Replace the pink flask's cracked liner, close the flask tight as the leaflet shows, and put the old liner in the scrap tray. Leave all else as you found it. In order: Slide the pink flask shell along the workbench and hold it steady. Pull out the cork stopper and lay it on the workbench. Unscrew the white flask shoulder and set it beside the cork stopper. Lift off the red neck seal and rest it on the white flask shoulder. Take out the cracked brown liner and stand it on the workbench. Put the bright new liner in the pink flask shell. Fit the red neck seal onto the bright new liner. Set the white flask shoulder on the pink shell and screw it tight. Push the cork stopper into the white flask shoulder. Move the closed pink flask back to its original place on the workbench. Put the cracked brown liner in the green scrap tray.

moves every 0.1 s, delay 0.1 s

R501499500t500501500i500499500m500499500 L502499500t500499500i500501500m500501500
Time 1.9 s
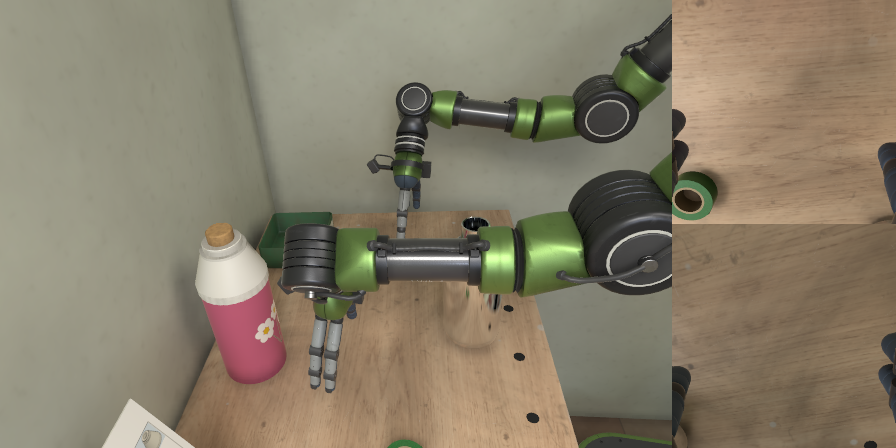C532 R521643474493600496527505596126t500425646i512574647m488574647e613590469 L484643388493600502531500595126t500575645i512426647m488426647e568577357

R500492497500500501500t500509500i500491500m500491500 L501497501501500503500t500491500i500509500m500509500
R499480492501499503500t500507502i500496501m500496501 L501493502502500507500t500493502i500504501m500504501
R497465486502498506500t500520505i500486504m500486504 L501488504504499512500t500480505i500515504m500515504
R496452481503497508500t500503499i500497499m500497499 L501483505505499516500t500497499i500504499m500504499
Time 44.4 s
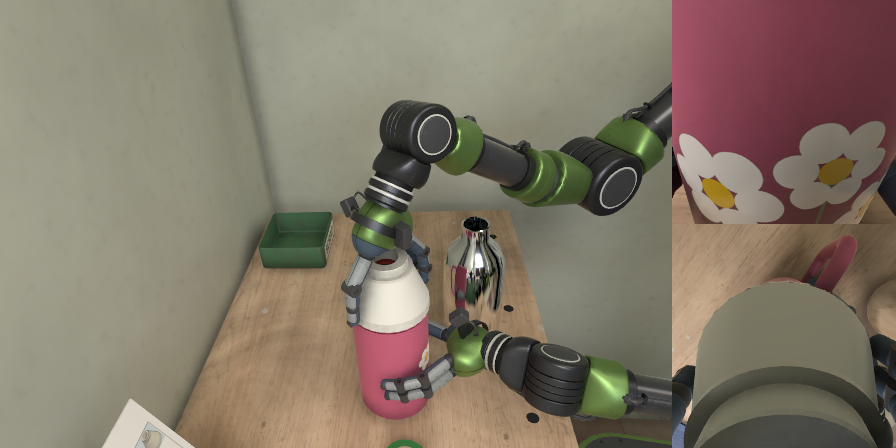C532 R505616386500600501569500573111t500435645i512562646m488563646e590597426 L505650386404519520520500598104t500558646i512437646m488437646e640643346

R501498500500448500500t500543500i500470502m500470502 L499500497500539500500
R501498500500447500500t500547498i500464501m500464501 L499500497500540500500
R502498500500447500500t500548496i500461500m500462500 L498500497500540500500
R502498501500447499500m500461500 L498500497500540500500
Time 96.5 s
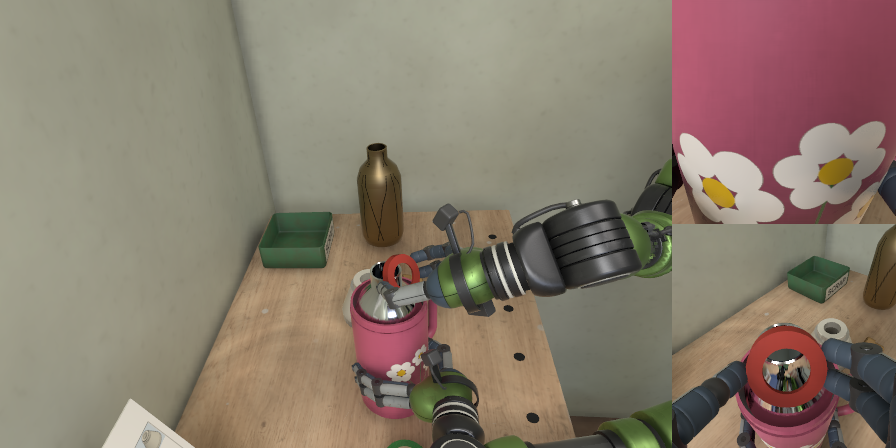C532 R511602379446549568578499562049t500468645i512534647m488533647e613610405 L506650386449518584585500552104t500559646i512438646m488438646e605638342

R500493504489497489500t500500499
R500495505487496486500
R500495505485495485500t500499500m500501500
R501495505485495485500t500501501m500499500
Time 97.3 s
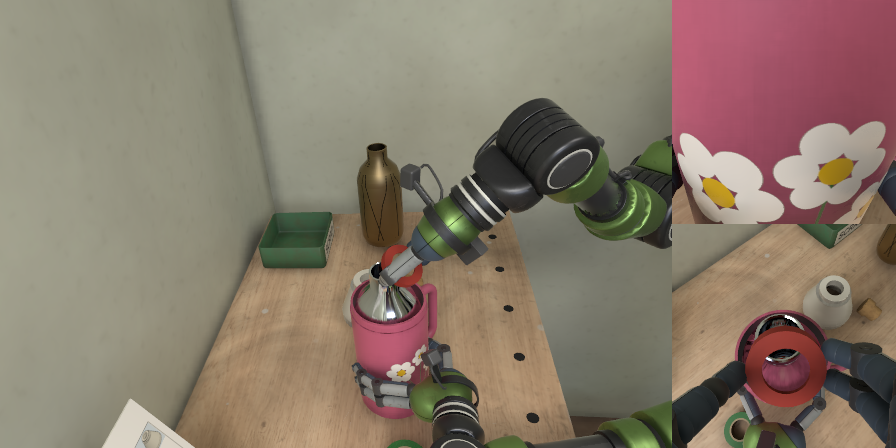C532 R511599380462582543570496571049t500467646i512534647m488533647e601602410 L506650386449518584585500552104t500559645i512438646m488438646e605638342

R500495505484495484500
R500496505485494484500
R499496505484495485500
R499495505485495485500
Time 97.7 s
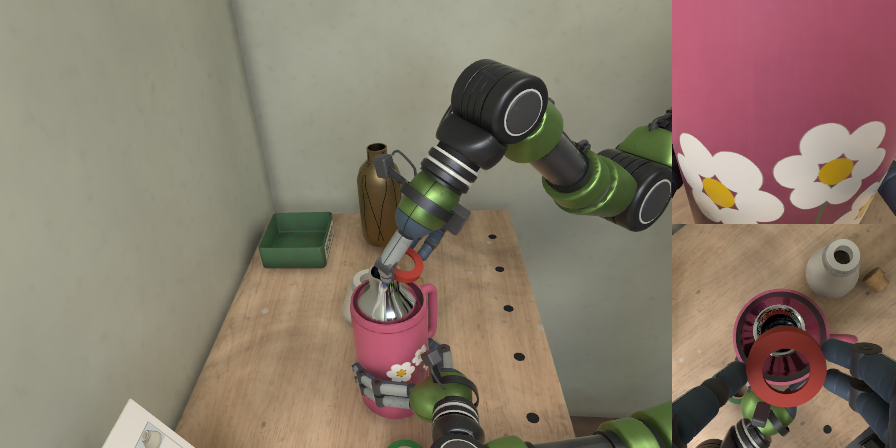C532 R511598381477594524565496576049t500467645i512534647m488533647e594597415 L506650386449518584585500552104t500559645i512438646m488438646e605638342

R500496505485495485500
R500495505486495485500
R501497504488496488500
R501496503491497491500
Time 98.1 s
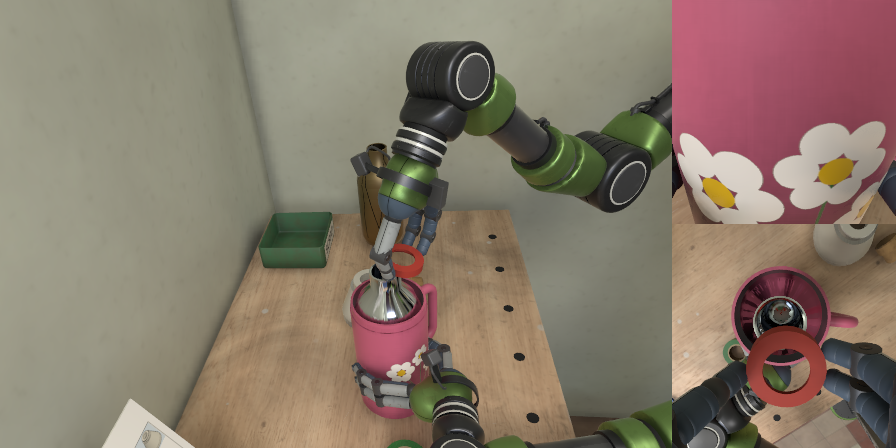C532 R510597382494600507559498580049t500467645i512534647m488533647e588591421 L506650386449518584585500552104t500559646i512438646m488438646e605638342

R501498502
hold
hold
hold
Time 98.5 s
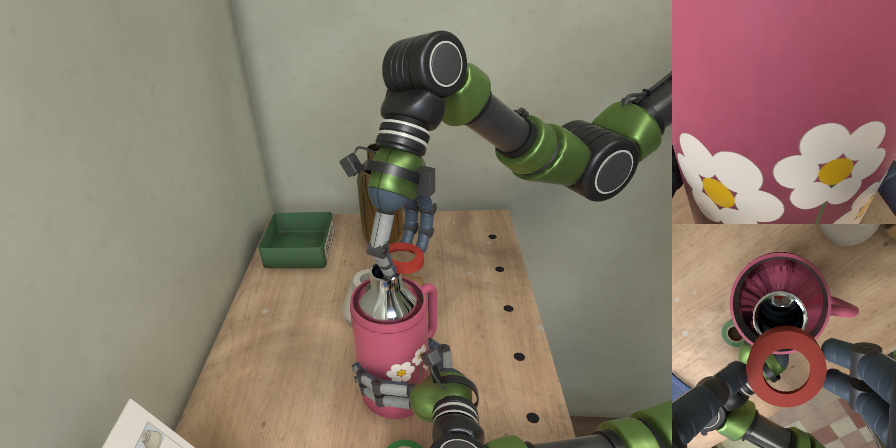C532 R510597382500600501558500582049t500467645i512534647m488533647e587590422 L506650386449518584585500552104t500559645i512438646m488438646e605638342

R494502506
R487506510
R484511512499500500500
R487515510
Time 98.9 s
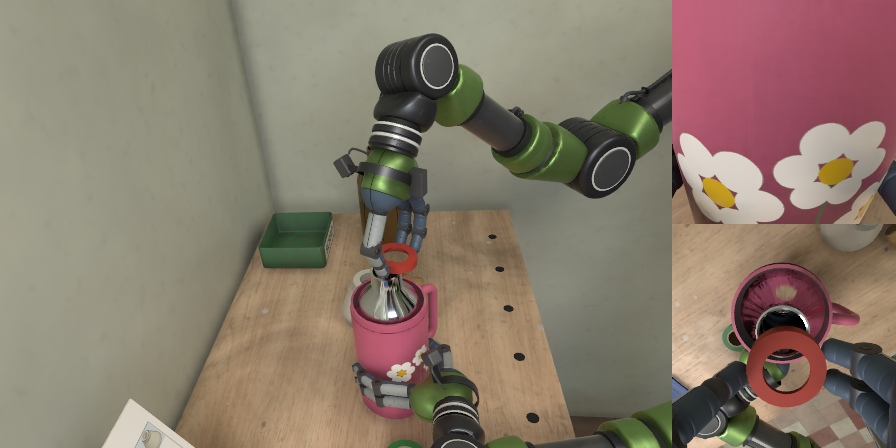C532 R507599385500600500558500582049t500467645i512534647m488533647e586589424 L506650386449518584585500552104t500559645i512438646m488438646e605638342

R493514506
R497511503
R500509501500500501500
R501507500
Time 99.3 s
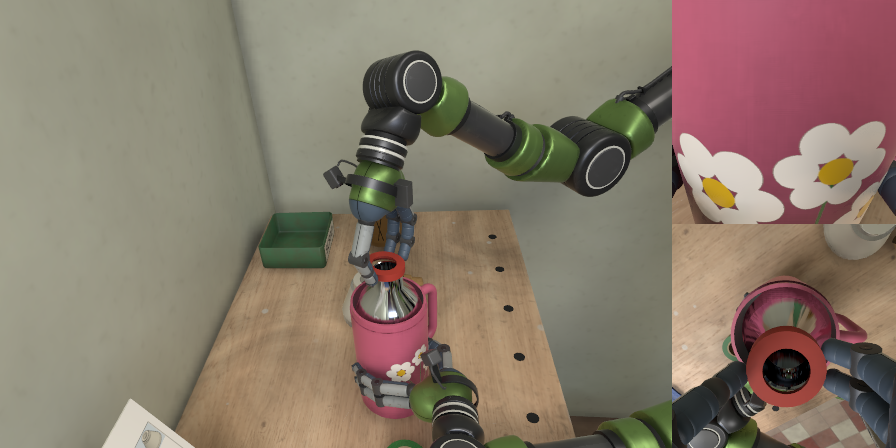C532 R504603386500600500558500582049t500467645i512534647m488533647e586590425 L505650386449518584585500552104t500559646i512438646m488438646e605638342

R502505501
R502502501
hold
hold
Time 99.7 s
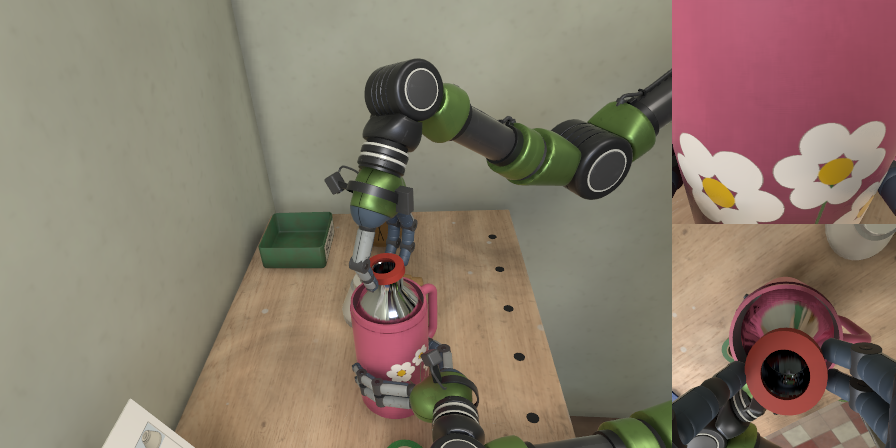C532 R504605386500600500558500582049t500467645i512534647m488533647e586591425 L506650386449518584585500552104t500559645i512438646m488438646e605638342

R503497501
R504495501
R504497501
R503500501
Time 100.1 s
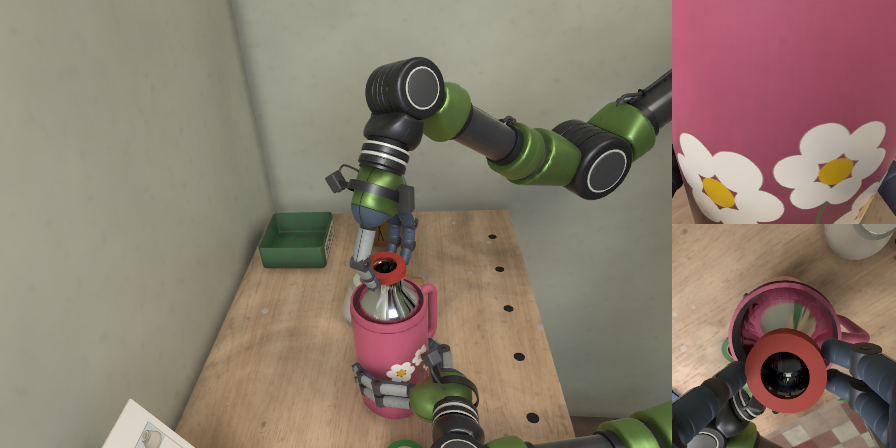C532 R505604386500600500558500582049t500467645i512533647m488533647e586591425 L505650386449518584585500552104t500559646i512438646m488438646e605638342

hold
hold
R501500501
hold
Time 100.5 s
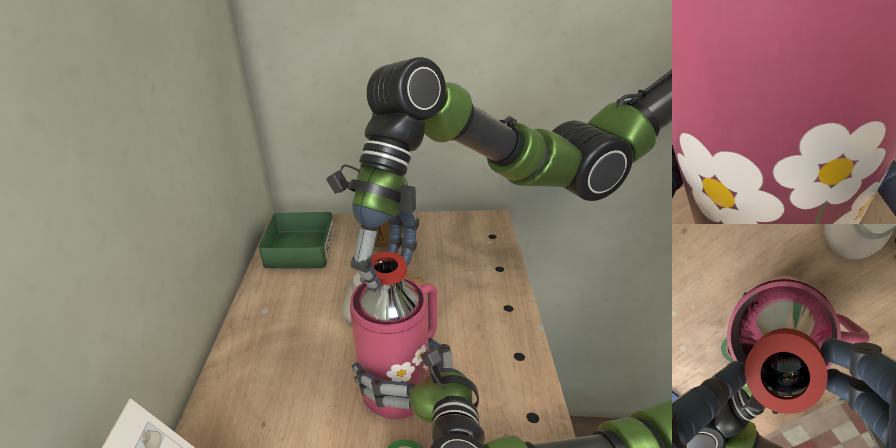C532 R505604386500600500558500582049t500467645i512533647m488533647e587591425 L506650386449518584585500552104t500559646i512438646m488438646e605638342

hold
R502499502500500499500t500501500
Rt500501500
R502500502t500499500i500501500m500501500
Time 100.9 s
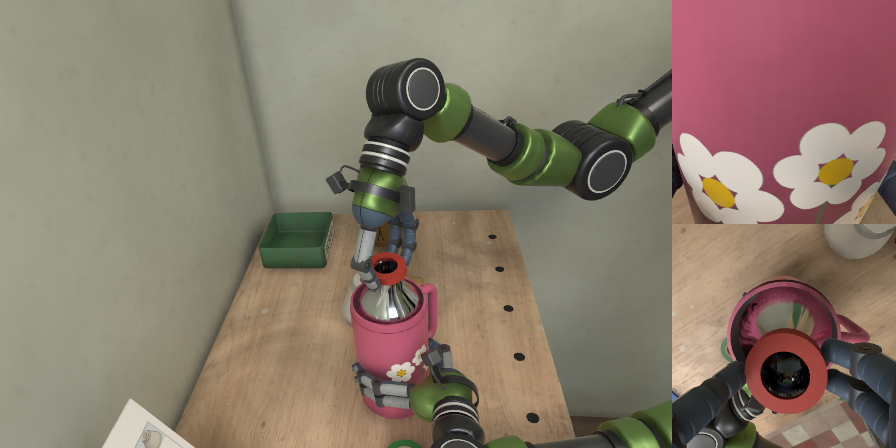C532 R505604386500600500558500582049t500467646i512533647m488533647e586591425 L506650386449518584585500552104t500559646i512438646m488438646e605638342

Rt500498500i500503500m500503500
Rt500497500i500504500m500504500
R501500501t500497500i500504500m500504500
Rt500497500m500502500
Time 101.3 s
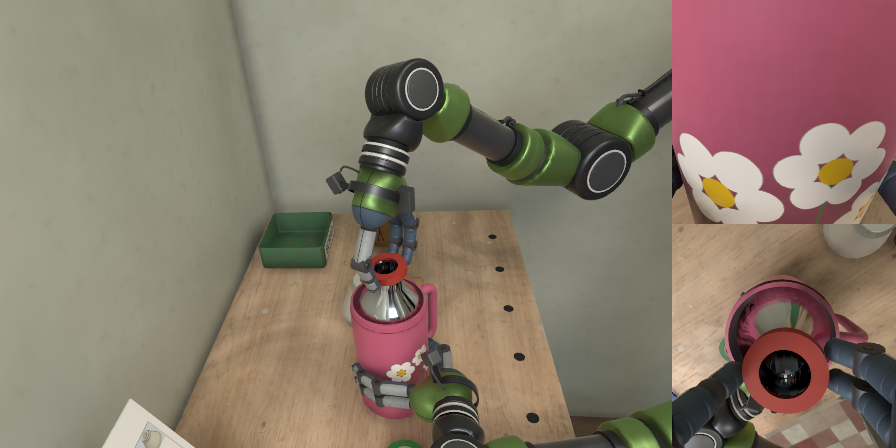C532 R505605386501600500558500582056t500464646i512537647m488536647e586591426 L506650386449518584585500552104t500559646i512438646m488438646e605638342

hold
R502499501
hold
hold
Rt500495500i500504500m500504500
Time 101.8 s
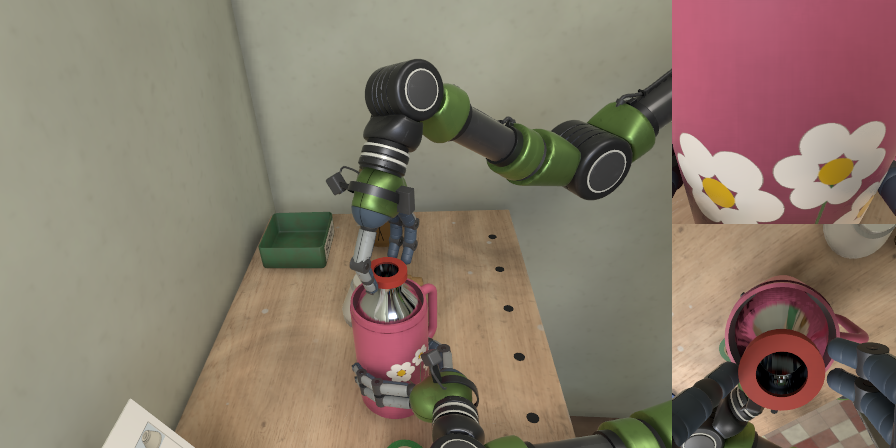C532 R505605386501600500558500582059t500462646i512538647m488537647e586591426 L506650386449518584585500552104t500559646i512438646m488438646e605638342

R501498501t500485500i500512500m500513500
R501499501t500477499i500520500m500521500
R501498501t500479500i500521500m500522500
R502490501
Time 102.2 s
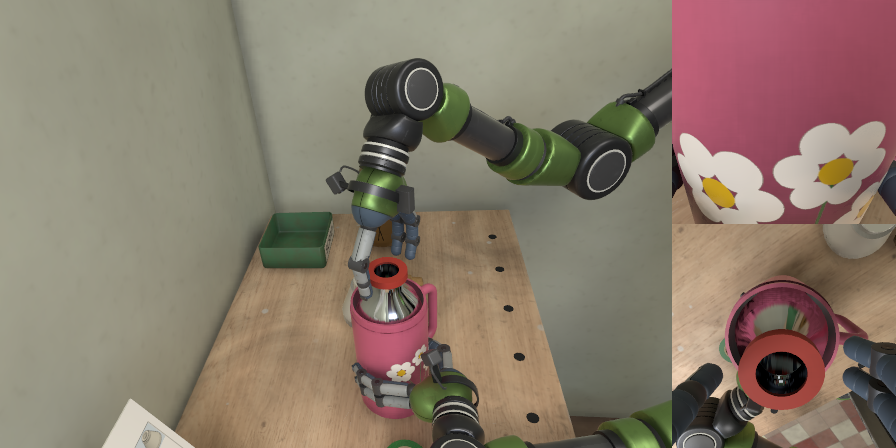C532 R505605386501600500558500582098t500441646i512556647m488556647e586591426 L506650386449518584585500552104t500559645i512438646m488438646e605638342

R502481501t500495500i500507499
R501477501500498500500
R501479500500495500500
R502481501500490501500
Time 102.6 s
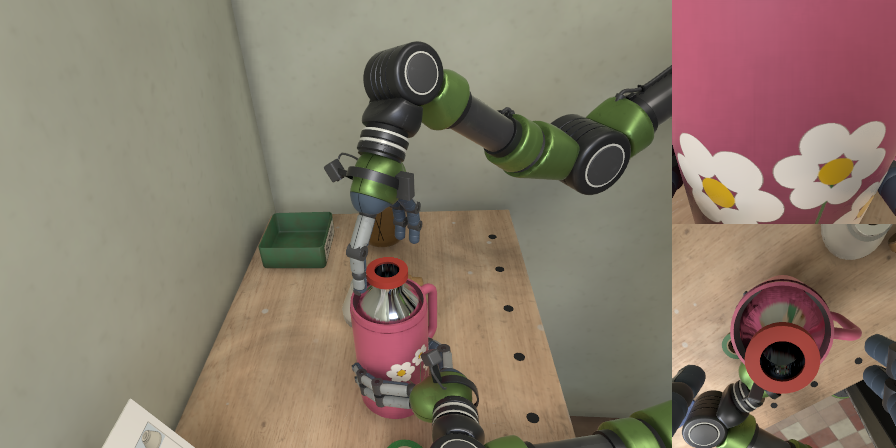C532 R505598386501600500556500583110t500436646i512563647m488563647e585587425 L506650386449518584585500552104t500559645i512438646m488438646e605638342

R502481501500486501500
R502483501500486501500
R501487500500488500500
R502492500
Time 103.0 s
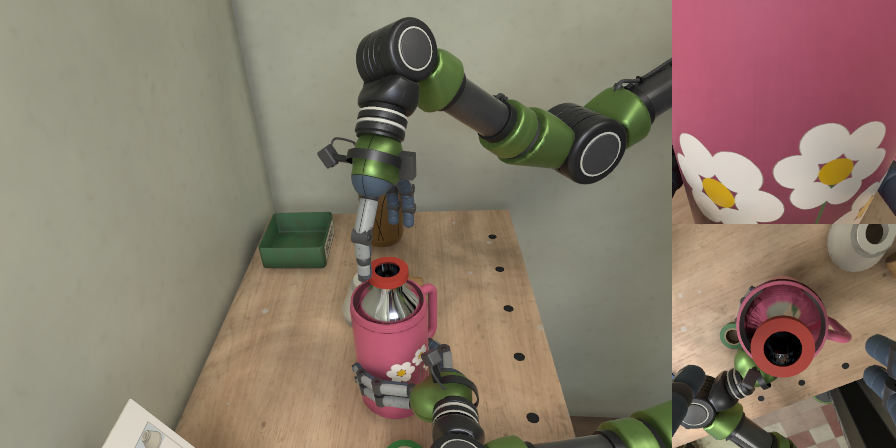C532 R505593386500600500542500591110t500436646i512563647m488563647e582583425 L506650386449518584585500552104t500559646i512438646m488438646e605638342

hold
R502498501
hold
hold
R495498512501500502500t500491500i500509500m500509500
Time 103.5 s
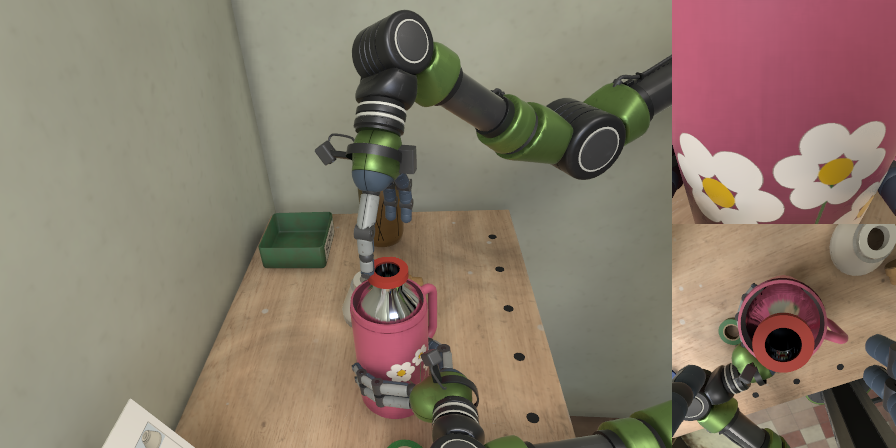C532 R505592386500600500540500592110t500436646i512563647m488563647e582582425 L506650386449518584585500552104t500559646i512438646m488438646e605638342

R489497525501500503500t500489500i500511500m500511500
R482498541502500505500
R479502551502500505500
R479511556502500505500
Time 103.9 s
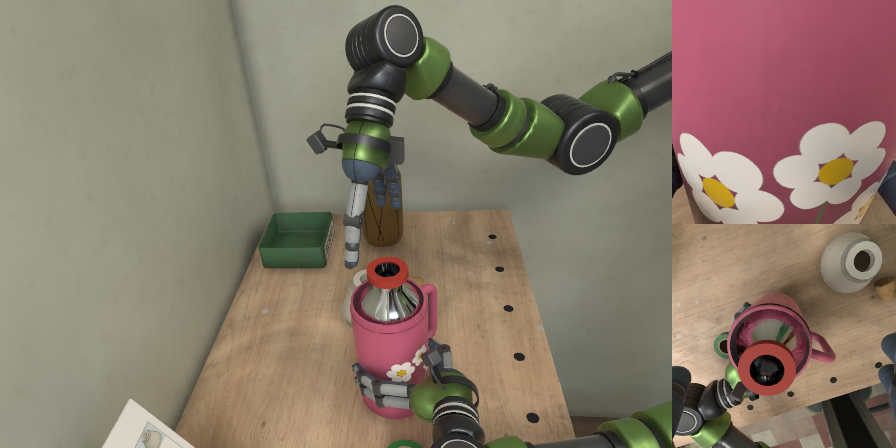C532 R499592398495600502540500592126t500425645i512574646m488574647e580582431 L506650386449518584585500552104t500559646i512438646m488438646e605638342

R483522556502500504500
R489534551
R495543545501499502500
R500550538500498501500
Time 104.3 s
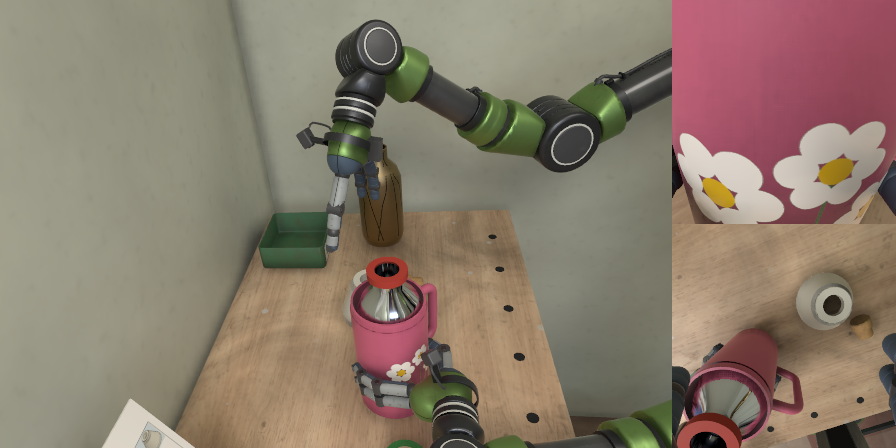C532 R494602416492600504540500592126t500425646i512574646m488574647e581588441 L505650386449518584585500552104t500559646i512438646m488438646e605638342

R504554534499498500500
R507557529499498498500
R509558526499497497500
R510557524499497495500
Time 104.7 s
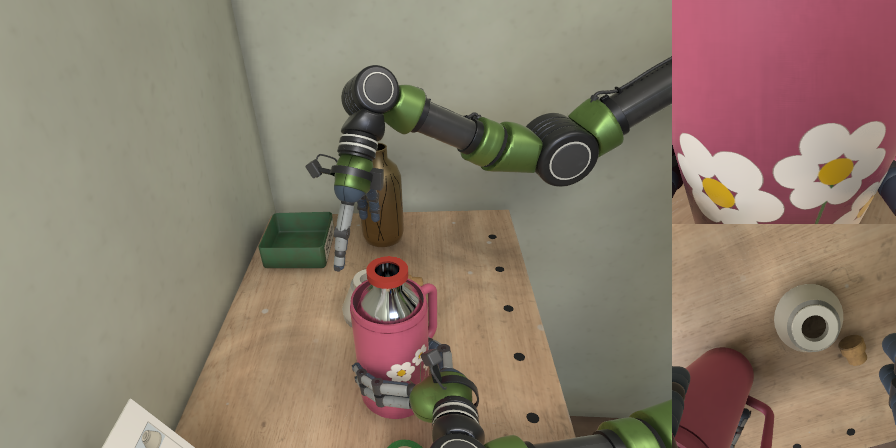C532 R495622427493600503537500593126t500425646i512574646m488574647e586599448 L506650386449518584585500552104t500559646i512438646m488438646e605638342

R510554521498497495500
R508544517498497495500
R507532512
R504517507499499498500
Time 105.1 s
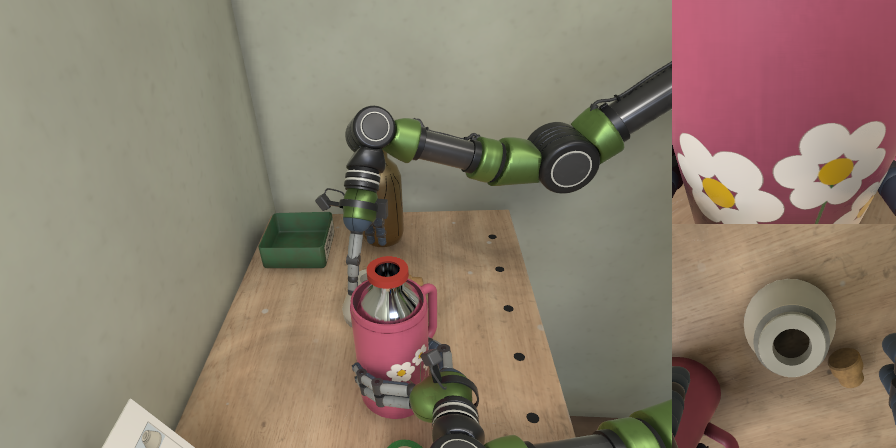C532 R498639433499600500533500594126t500425646i512574646m488574647e589603451 L506650386449518584585500552104t500559645i512438646m488438646e605638342

hold
hold
hold
hold
hold
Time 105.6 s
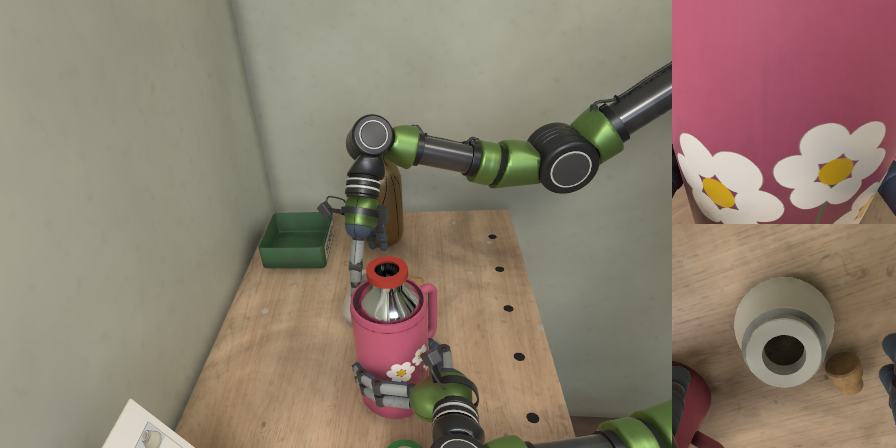C532 R498641434500600500533500594126t500425646i512574646m488574647e589603452 L506650386449518584585500552104t500559646i512438646m488438646e605638342

R502512500
R502525499
R502536499500499500500
R502538500
R502537500
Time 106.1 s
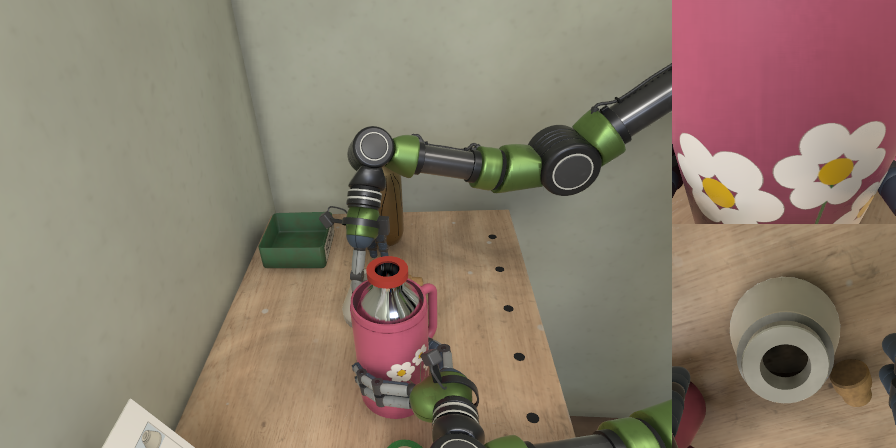C532 R498649433500600500533500594126t500425646i512574646m488574647e590605452 L506650386449518584585500552104t500559646i512438646m488438646e605638342

R502535500
R501530500
R501525501
R501515501
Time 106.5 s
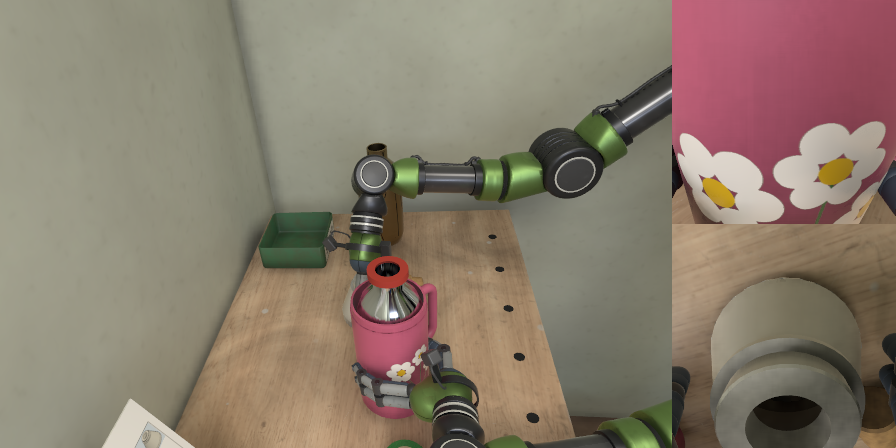C532 R498662433500600500533500595126t500425646i512574646m488574647e591606452 L506650386449518584585500552104t500559646i512438646m488438646e605638342

hold
hold
hold
Rt500504500i500495500m500496500
R502498500t500512500i500488500m500488500
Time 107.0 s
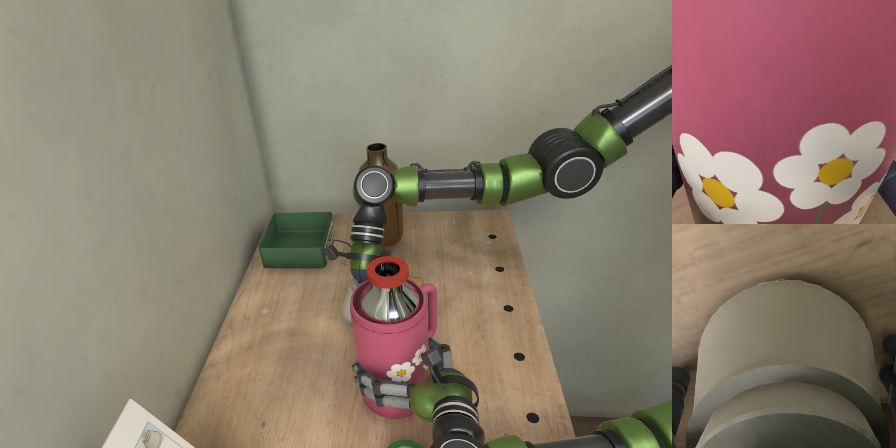C532 R498665433500600500533500595126t500425646i512574646m488574647e591606452 L506650386449518584585500552104t500559646i512438646m488438646e605638342

Ri500488500
Rt500511499i500489499m500490499
R501490500t500501500i500501500m500501500
R501479500500501500500t500516504i500489503m500489503
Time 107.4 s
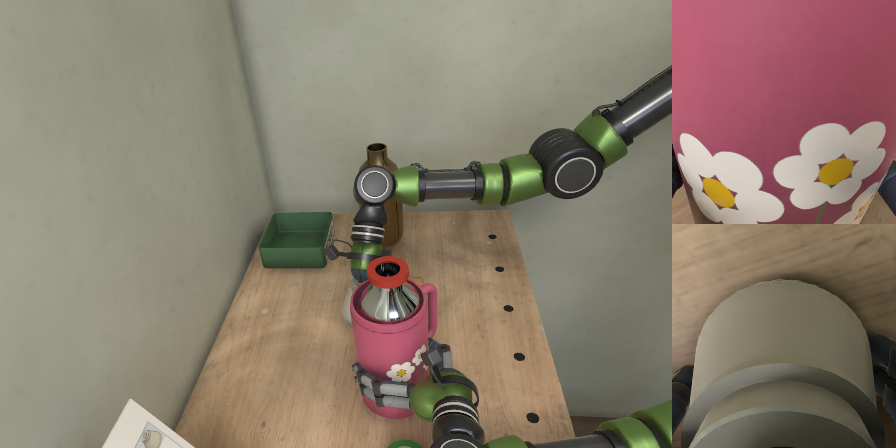C532 R498664433500600500533500595112t500434645i512563646m488563646e591606452 L506650386449518584585500552104t500559645i512438646m488438646e605638342

R499462500500502500500t500534503i500474503m500475503
R498450500500503500500t500547498i500462501m500463501
R495440498500503500500m500463501
R494436496500503500500t500545497i500461500m500461500
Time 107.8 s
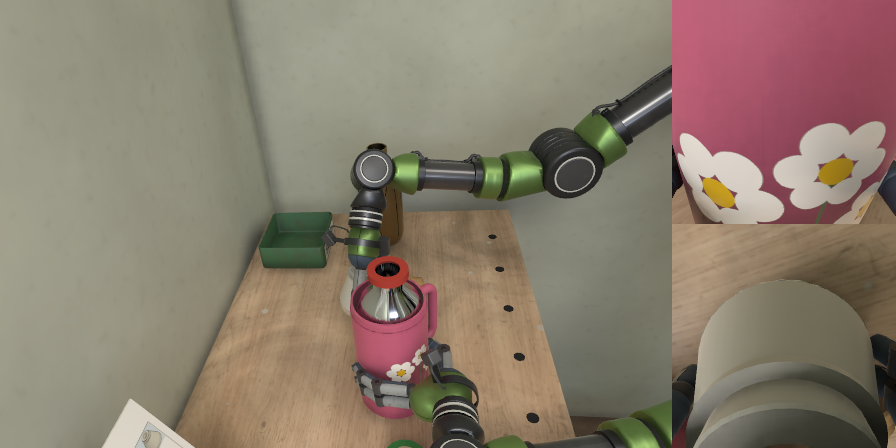C532 R498651433500600500535500594108t500438646i512563647m488564647e590605451 L506650386449518584585500552104t500559646i512438646m488438646e605638342

R493434493i500460500
R493434491500500500500
R494435487500498500500
R495436483500497500500
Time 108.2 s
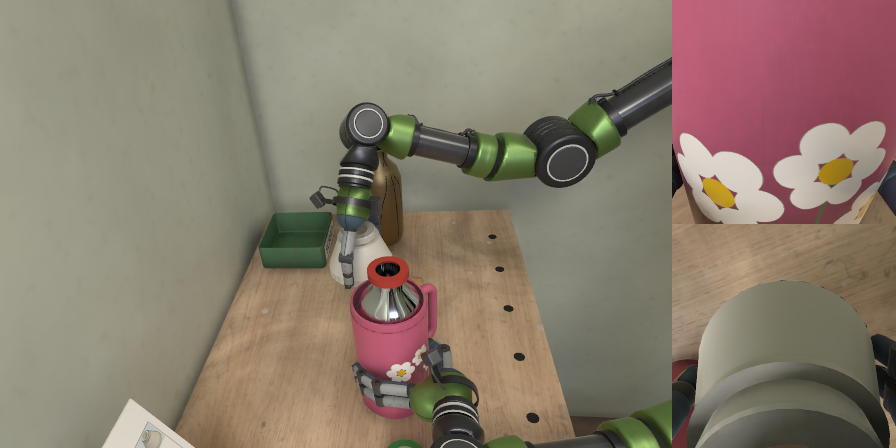C532 R495629430500600500536500593108t500438646i512563647m488564647e584595450 L506650386449518584585500552104t500559646i512438646m488438646e605638342

R497438478500496500500
R499440473500494500500
R502444466500493500500
R506449459500492500500
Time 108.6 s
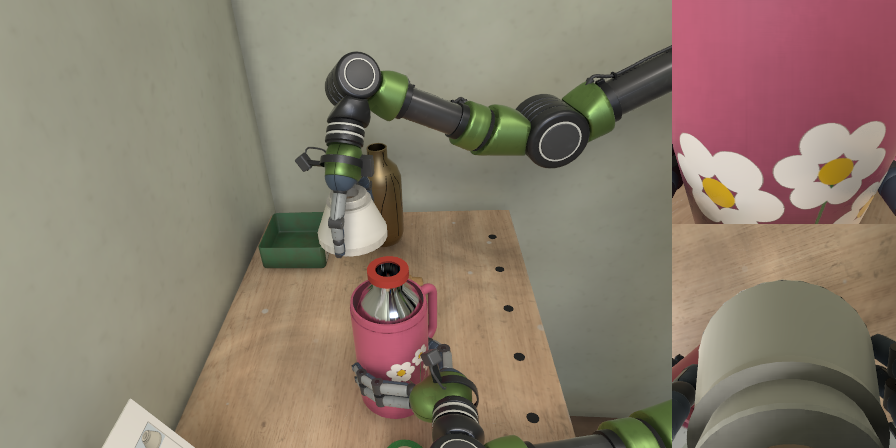C532 R493607422499600500531500595108t500438646i512563647m488564647e578583445 L505650386449518584585500552104t500559646i512438646m488438646e605638342

R511459453500491499500
R516469447500489500500
R520484443499487500500
R523496443499486500500
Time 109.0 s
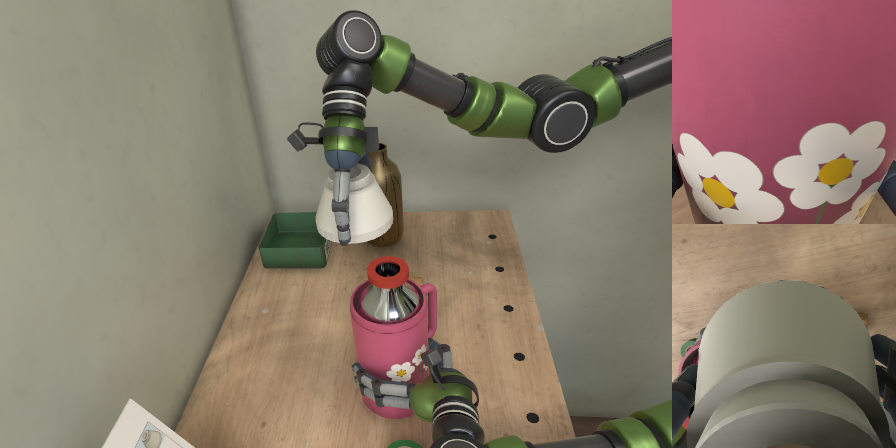C532 R497594405500600500520500598108t500438646i512563647m488564647e577575435 L506650386449518584585500552104t500559645i512438646m488438646e605638342

R523510449500486500500
R521518459500487500500
R515520474500489500500
R508518488499490500500
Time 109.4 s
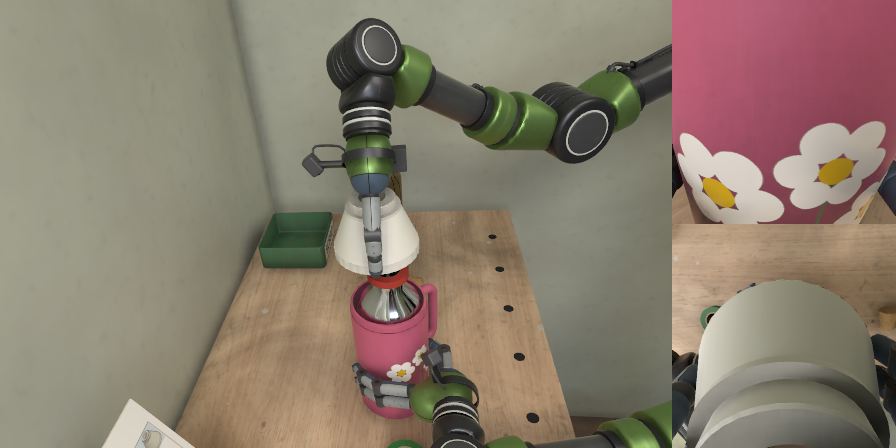C532 R504597387500600500503500600108t500438646i512563647m488564647e580578427 L506650386449518584585500552104t500559645i512438646m488438646e605638342

R504520497499487500500
R502523500499483500500
R502526501500480500500
R502525501500480500500
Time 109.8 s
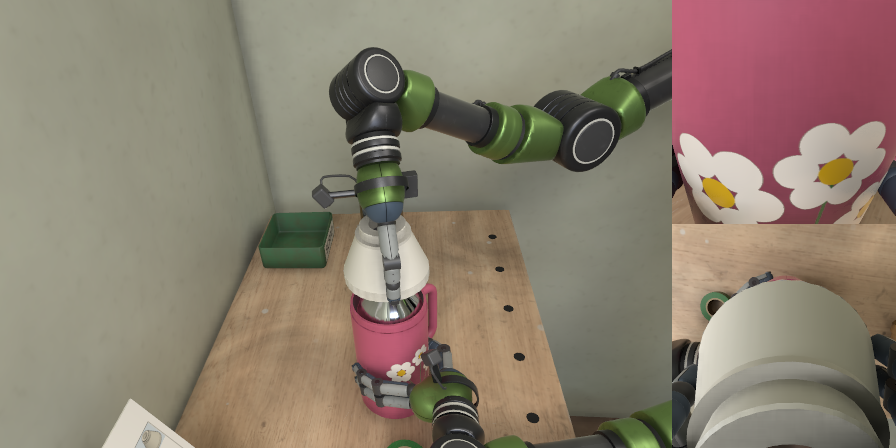C532 R505605385500600500486500599108t500438646i512563647m488564647e580579427 L506650386449518584585500552104t500559645i512438646m488438646e605638342

R502521501500484500500
R502515501500488500500
R502508501500493500500
hold
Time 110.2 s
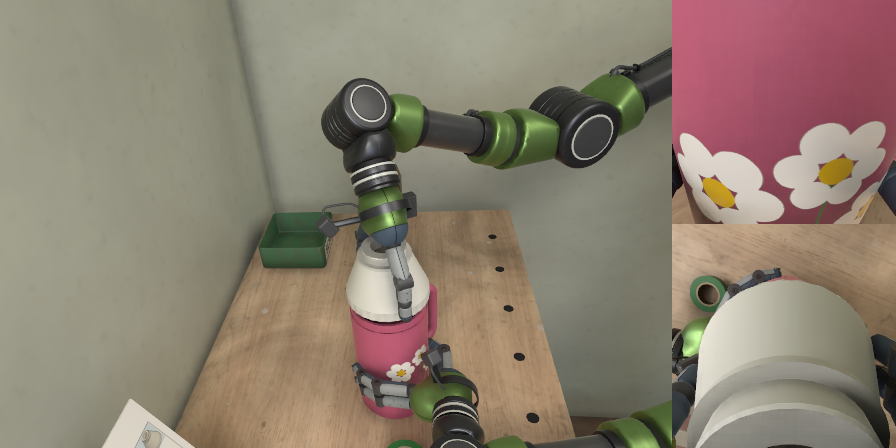C532 R505612386500600500468500595108t500438646i512563647m488564647e580577427 L505650386449518584585500552104t500559645i512438646m488438646e605638342

hold
hold
R502502501
R502506502
R502508502
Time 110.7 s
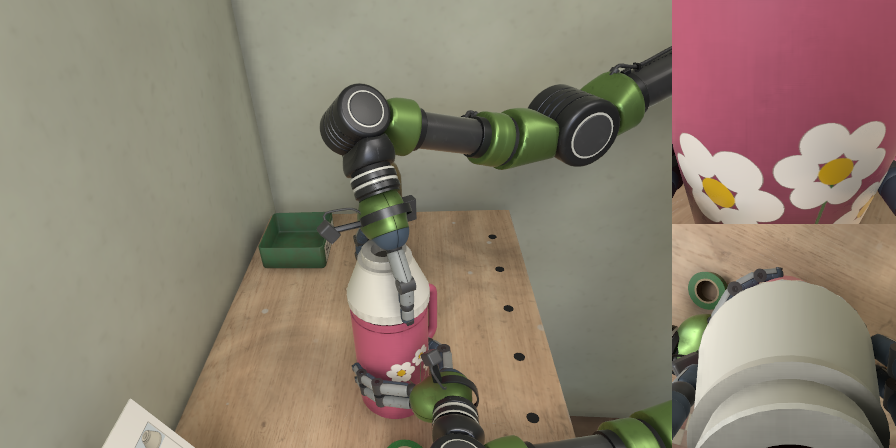C532 R505613385500600500466500594108t500438646i512563647m488564647e580577427 L506650386449518584585500552104t500559646i512438646m488438646e605638342

R502508502
hold
R502502501
hold
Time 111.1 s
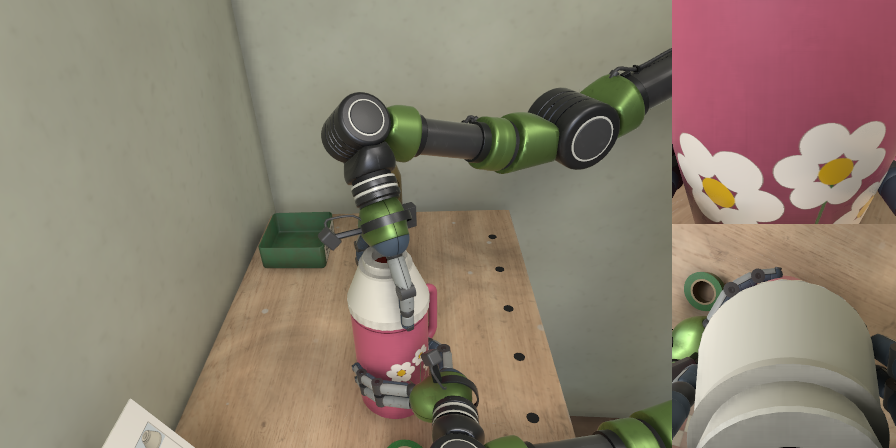C532 R505616386500600500466500594108t500438646i512563647m488563647e580578427 L505650386449518584585500552104t500559645i512438646m488438646e605638342

hold
hold
R502499501500501500500
R501499501500504500500 L501500501500498500500
R501500500500518500500 L502500502500487500500
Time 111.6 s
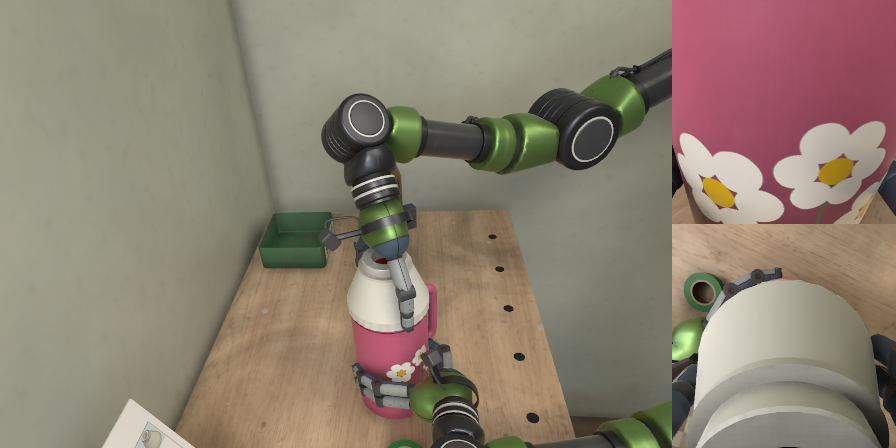C532 R505616386500600500466500594108t500438646i512563647m488563647e580579427 L505650386449518584585500552104t500559645i512438646m488438646e605638342

R501500500500534500500 L502500503500475500500
R501500500500547501500 L503500504500466500500
R502500500500552501500 L504500504500462500500
R502500501500553501500 L504500504500461500500
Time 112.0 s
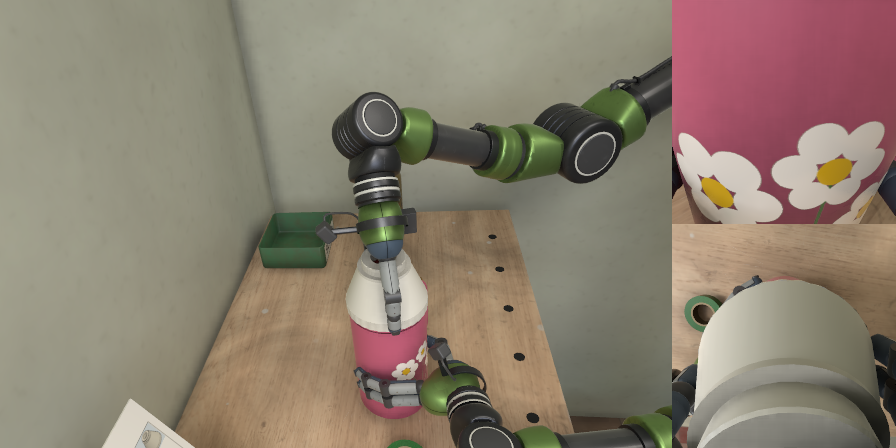C532 R504616386500600501506499600108t500438646i512563647m488563647e585590428 L505650386427518566567500574104t500559646i512438646m488438646e623642346

R502500501499553500500 L503500504500460500500
R501500501499553500500 L501500504500460500500
R501500500500550500500 L501500503500462500500
R501499500500535501500 L500499502500473501500
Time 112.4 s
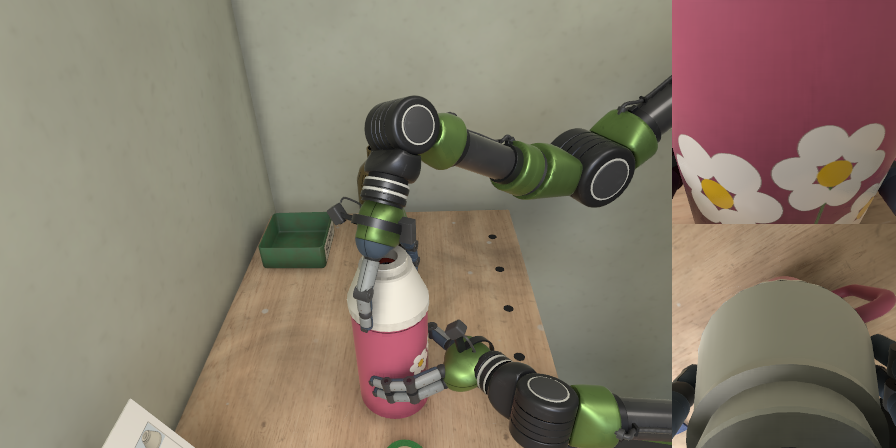C532 R505616386500600500565500576108t500438646i512563647m488563647e590597425 L505650386406519527527500596104t500559645i512438646m488438646e641643346

R501499500500518501500
hold
hold
L500499501500499500500
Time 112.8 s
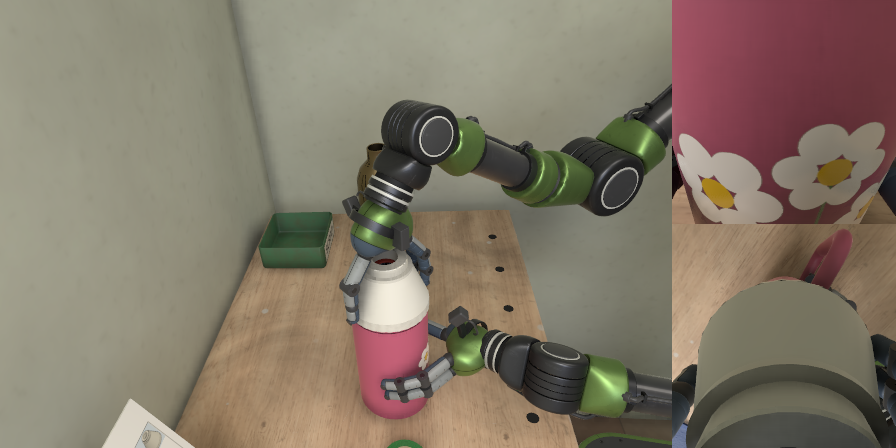C532 R504616386500600500581500559108t500438646i512563647m488563647e591598424 L505650386402518510511500599104t500559645i512438646m488438646e643643346

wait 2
Rt500534500i500471501m500471501
R501499501500499500500t500512502i500490502m500490502
R501499501500498500500t500499500i500501500m500501500
R501499501500495500500t500498500i500502500m500502500 L500500500500501500500
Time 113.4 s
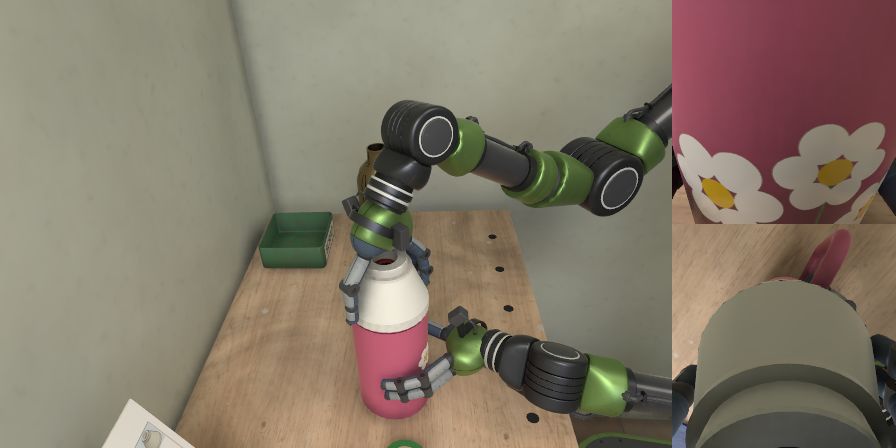C532 R504616386500600501580500560111t500437646i512564647m488564647e591598424 L505650386402518510510500599104t500559645i512438646m488438646e643643346

R502499500500482500500t500497500i500503500m500503500 L500500499500512500500
R502499500500467500500t500497500i500504500m500504500 L500500498500525500500
R501499500499455500500t500490500i500508500m500507500 L500500498500534500500
R501499501499450500500t500489500m500506500 L500500497500538500500
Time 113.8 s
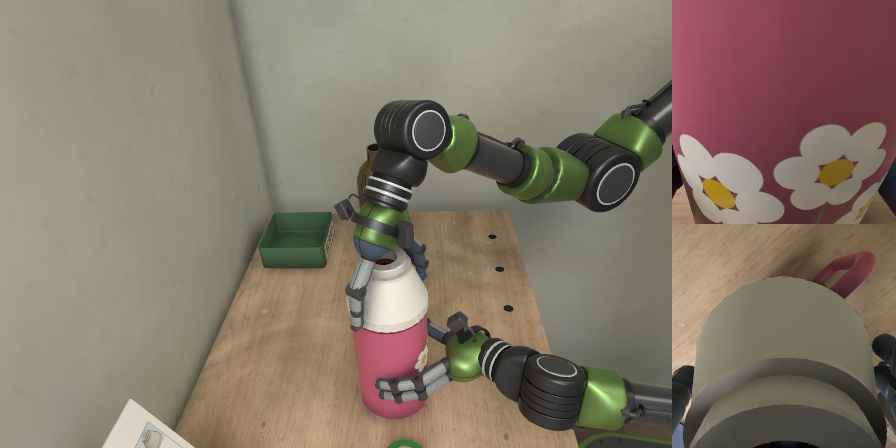C532 R505616385500600501556499583123t500431646i512570646m488570647e589596426 L505650386407518531532500595104t500559645i512438646m488438646e637643347

R501499501499448500500t500494500 L501500497500539500500
R502499501500447500500 L501500497500540500500
R502499500499447500500 L501500497500540500500
R502499501499450500500 L500500497500538500500
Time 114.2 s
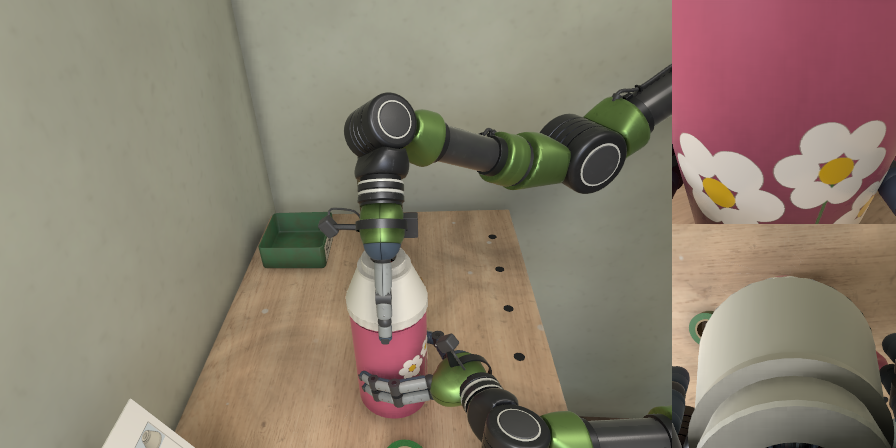C532 R505616386500600501496499600126t500425646i512574646m488574647e583586427 L505650386430518570571500571104t500559645i512438646m488438646e618641345

R502498500499466500500 L500499497500527500500
R502498501500483500500 L501499499
R502499501500495500500
R503498501
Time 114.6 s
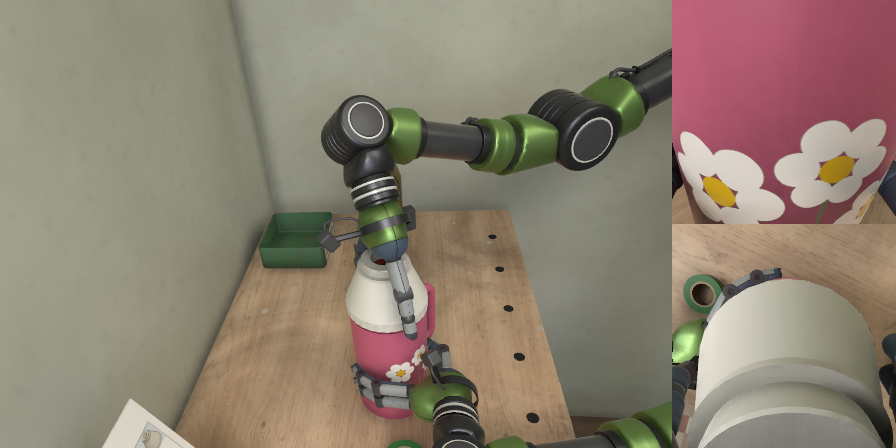C532 R505616385500600500466500594126t500425646i512574646m488574647e580578427 L505650386448518583585500553104t500559645i512438646m488438646e606638342

hold
hold
hold
R502499501500501500500t500509500i500491500m500492500
R502499501500504500500t500512500i500488500m500488500 L502499501500499500500
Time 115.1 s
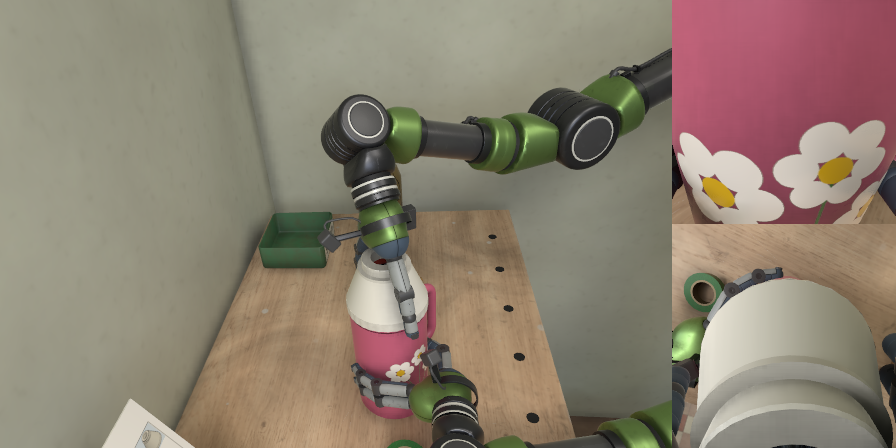C532 R505616385500600500466500594126t500425646i512574647m488573647e580578427 L505650386448518584585500553104t500559645i512438646m488438646e605638342

R501500501500519500500t500511500i500489500m500489500 L503500502500488500500
R501500501500534500500t500510500i500502500m500501500 L503500503500475500500
R502499501500547501500t500505501i500494501m500495501 L504500504500466499500
R503499501500551501500t500522503i500479503m500479503 L504500504500462500500
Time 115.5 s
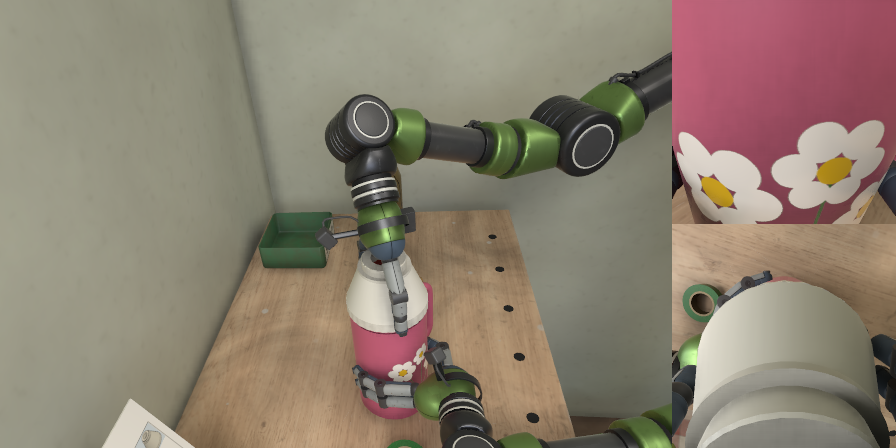C532 R504616385500600501491499600113t500437646i512567646m488567646e583586428 L505650386435518574575500566104t500559645i512438646m488438646e617641345

R502499501499553501500t500538500i500463502m500464502 L503500503500461500500
R501499500499553501500t500545498i500461501m500462501 L502500504500460500500
R500499500499553501500t500546496i500460500m500462500 L501500504500460500500
R500499500500550501500 L500500503500462500500
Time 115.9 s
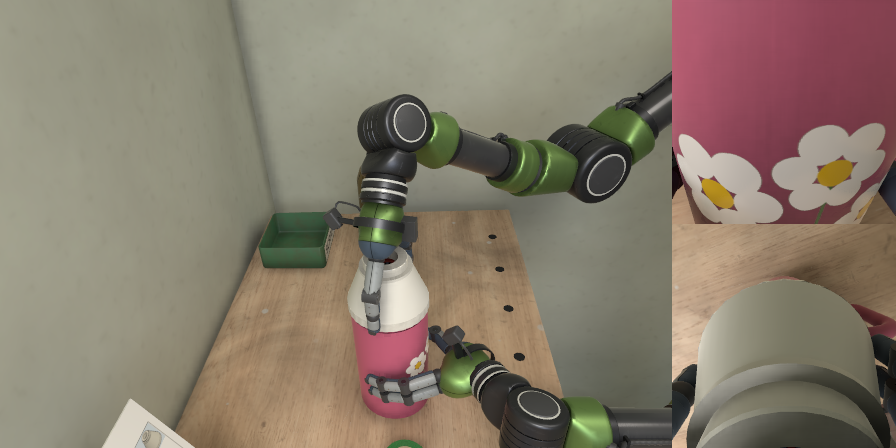C532 R505616386500600500552500585108t500438646i512564647m488563647e589596426 L505650387409519538538500592104t500559645i512438646m488438646e638643347

R500499500499535501500 L500499502500474501500
R501499500500518501500t500545497 L500499501501486501500
hold
hold
